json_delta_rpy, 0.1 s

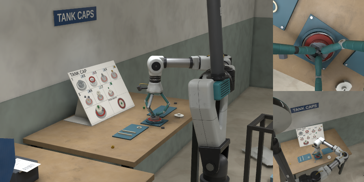R 455 -347 19, 0 1 -100, 7 -100 -1, 13, tips 0 -13 167, 11 6 167, -12 7 167. Base. Camera -501 1575 731, 47 -85 -25, -87 -48 0

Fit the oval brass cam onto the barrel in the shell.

{"arm": {"position": {"x": 0.0, "y": 0.6, "z": 7.6}, "grip": 0.12, "thumb": {"thumb_x": 0.0, "thumb_y": -5.9, "thumb_z": 0.1}, "index": {"index_x": 4.9, "index_y": 2.8, "index_z": 0.1}, "middle": {"middle_x": -4.4, "middle_y": 3.0, "middle_z": 0.0}}}
